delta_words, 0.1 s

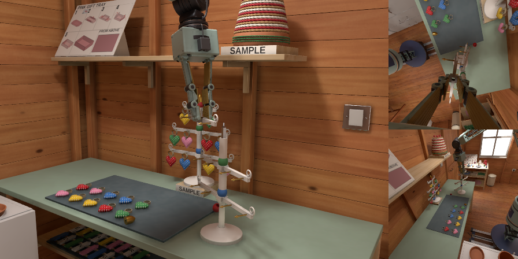R 23 130 1036, 10 97 -22, 88 2 48, 25. Base. Camera 510, 0 17 99, 100 -1 0

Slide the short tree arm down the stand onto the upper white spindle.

R right 42 up 15 near 9 cw 2 tipright 1 close 13 B500500500
